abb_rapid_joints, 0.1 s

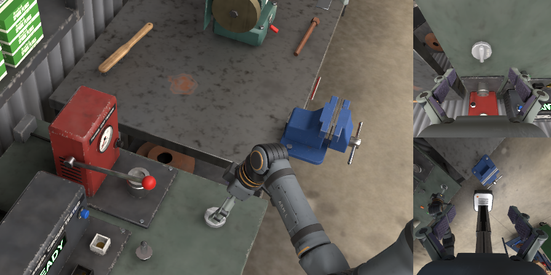R joints 109 -24 3 8 -110 25, 606 34 528, 0 0 -100, 0 -100 0, 106. L joints 3 19 96 2 -83 47, 503 376 82, 27 28 -92, -71 71 0, 106. Torso joints 931. Camera -181 815 1249, 57 -32 -76, -40 -91 8
T_ROB_R: MoveAbsJ [109.4,-23.6,2.8,8.3,-110.5,25.3], vmax, fine, tool0;
T_ROB_R: g_MoveTo 106.0;
T_ROB_L: MoveAbsJ [3.1,18.9,95.9,2.2,-83.0,46.7], vmax, fine, tool0;
T_ROB_L: g_MoveTo 106.0;
Set_torso [931.0];

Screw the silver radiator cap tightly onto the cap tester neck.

T_ROB_L: MoveAbsJ [2.6,18.9,95.2,2.4,-81.2,47.0], vmax, fine, tool0;
T_ROB_L: g_MoveTo 66.0;
